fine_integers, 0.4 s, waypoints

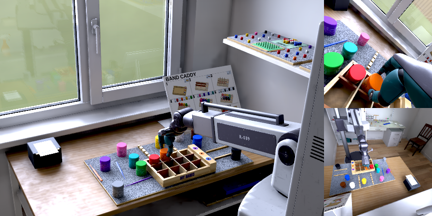R 710 -118 86, 0 1 -100, 97 -25 0, 18, tips 15 19 122, 15 72 123, 7 32 70, -8 28 64, -17 31 56. Base. Camera -386 1012 1000, 64 -65 -41, -70 -71 3
71043,-11764,8573,-24797,-19250,-97,1786,1542,1905,12184,1504,7177,12285,694,3204,7037,-759,2813,6410,-1652,3135,5610,0,0,0

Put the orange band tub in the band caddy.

70989,-11727,7128,-24799,-19251,-100,1961,1534,1814,12185,1473,7338,12318,688,3202,7022,-759,2813,6410,-1588,3145,5656,4,13,0
